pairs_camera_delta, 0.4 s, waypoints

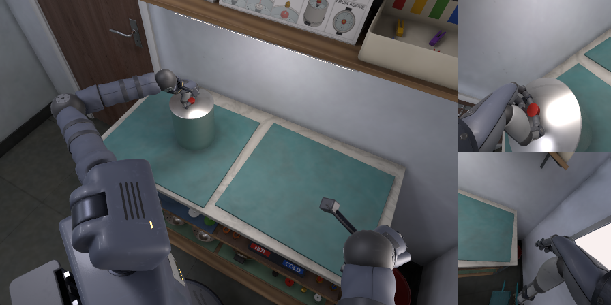R 294 218 685, -1 59 81, 86 -41 31, 96, tips 15 -12 123, 21 106 124, 4 106 125, -13 107 122, -28 104 102. L -151 -198 1267, 0 58 81, -45 73 -52, 11, tips 18 -28 105, 18 -65 107, 6 -45 63, -10 -43 56, -22 -42 51. Base. Camera 1113, 1 -59 -80

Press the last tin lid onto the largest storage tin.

R: position x=+1 y=-2 z=+2 rotation rx=-0.1 ry=+0.0 rz=+0.0 | L: position x=-1 y=+13 z=+17 rotation rx=-0.6 ry=-0.5 rz=+0.4 grip=-11 thumb thumb_x=+1 thumb_y=-9 thumb_z=-3 index index_x=+2 index_y=+11 index_z=-4 middle middle_x=+0 middle_y=+0 middle_z=+0 ring ring_x=+0 ring_y=+0 ring_z=+0 little little_x=+0 little_y=+0 little_z=+0 | base forward=+0 left=+0 turn_left=+0.0
